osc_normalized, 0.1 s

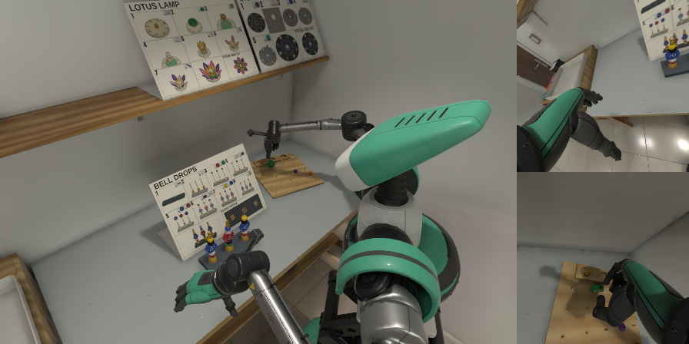R 540 -586 101, 1 0 -100, 34 -94 1, 12, tips 18 28 106, 17 66 108, 6 43 74, -10 40 66, -21 39 60. L 415 299 231, -1 0 -100, -100 0 1, 96, tips 15 12 123, 21 -106 124, 4 -106 125, -13 -107 122, -28 -104 102. Base. Camera 180 654 883, 26 -78 -56, -95 -31 0

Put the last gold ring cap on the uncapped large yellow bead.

[0.081, -0.085, -0.064, 0.005, 0.007, -0.026, 0.75, 0.000, 0.000, 0.000, 0.000, 0.000, 0.000, 0.000, 0.000, 0.000, 0.000, 0.000, 0.000, 0.000, 0.000, 0.000, 0.000, 0.000, 0.000, 0.000, 0.000, 0.000, -1.00, 0.000, 0.000, 0.000, 0.000, 0.000, 0.000, 0.000, 0.000, 0.000, 0.000, 0.000, 0.000, 0.000, 0.000, 0.000, 0.000, 0.000, 0.000]
